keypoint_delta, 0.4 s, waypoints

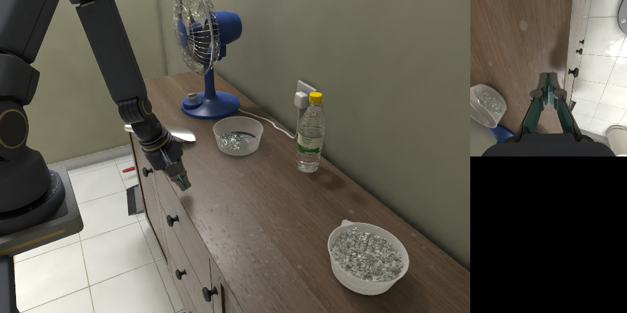R -130 524 658, 30 94 16, -83 34 -44, 1. Camera 562, -1 56 83, 100 1 0

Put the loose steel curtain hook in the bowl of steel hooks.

R504494505497502497504499501
